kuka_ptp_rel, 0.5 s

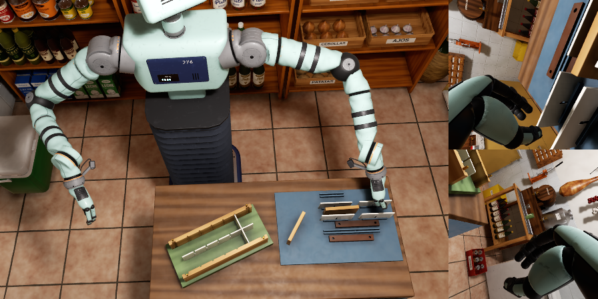R joints 11 62 -15 118 57 -57 17, 475 -319 203, 39 -16 -91, 79 56 24, 24, tips 13 21 105, 18 57 105, 3 57 105. L joints 19 84 -46 73 66 -25 11, 433 665 116, 4 45 -89, -100 7 -1, 20, tips 13 -23 105, 18 -56 106, 4 -56 105. Torso joints 399. Base. Camera 910 164 1487, -45 -2 -89, 4 100 -4

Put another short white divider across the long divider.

R: PTP_REL {A1 -0.08, A2 0.04, A3 0.06, A4 0.07, A5 -0.01, A6 0.03, A7 0.01}
R: GRIP(23.9)
L: PTP_REL {A1 0.08, A2 -3.60, A3 -1.37, A4 -6.87, A5 1.00, A6 3.13, A7 -3.48}
L: GRIP(20.5)
